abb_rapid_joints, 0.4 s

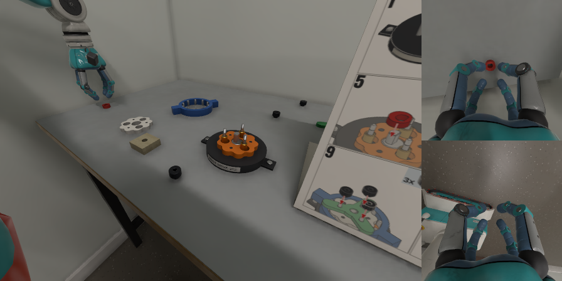R joints -12 51 -101 75 -41 -32 -23, -155 -411 450, -1 0 -100, -89 45 1, 30, tips 0 -22 123, 21 0 123, 0 22 123, -21 0 123. L joints 48 102 -70 92 -75 65 -147, 353 615 866, -1 0 -100, -83 -56 1, 33, tips 0 23 123, 23 0 123, 0 -23 123, -24 0 123. Torso joints 411. Base. Head 34 34. Camera 150 50 1020, 68 47 -57, 56 -83 0
T_ROB_R: MoveAbsJ [-11.8,50.6,-100.7,74.6,-41.1,-32.5,-23.4], vmax, fine, tool0;
T_ROB_R: g_MoveTo 30.0;
T_ROB_R: Set_thumb [0.0,-21.9,123.3];
T_ROB_R: Set_index [21.1,0.0,122.9];
T_ROB_R: Set_middle [0.0,21.5,123.0];
T_ROB_R: Set_ring [-21.1,0.0,122.9];
T_ROB_L: MoveAbsJ [48.0,102.4,-70.5,91.6,-75.3,65.1,-147.0], vmax, fine, tool0;
T_ROB_L: g_MoveTo 32.5;
T_ROB_L: Set_thumb [0.0,23.2,123.1];
T_ROB_L: Set_index [23.1,0.0,123.5];
T_ROB_L: Set_middle [0.0,-22.7,123.2];
T_ROB_L: Set_ring [-23.6,0.0,123.4];
Set_torso [410.6];
Set_base [0.0,0.0,0.0];
Set_head [34.4,34.4];

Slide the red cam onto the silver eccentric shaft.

T_ROB_R: Set_thumb [0.0,-22.0,123.3];
T_ROB_R: Set_index [21.4,0.0,123.3];
T_ROB_R: Set_middle [0.0,21.4,123.7];
T_ROB_R: Set_ring [-21.4,0.0,123.3];
T_ROB_L: MoveAbsJ [46.4,100.8,-71.2,90.6,-76.0,62.7,-147.3], vmax, fine, tool0;
T_ROB_L: g_MoveTo 33.0;
T_ROB_L: Set_thumb [0.0,23.5,123.6];
T_ROB_L: Set_index [23.0,0.0,123.5];
T_ROB_L: Set_middle [0.0,-23.0,123.3];
T_ROB_L: Set_ring [-23.3,0.0,123.3];
Set_head [34.3,34.4];
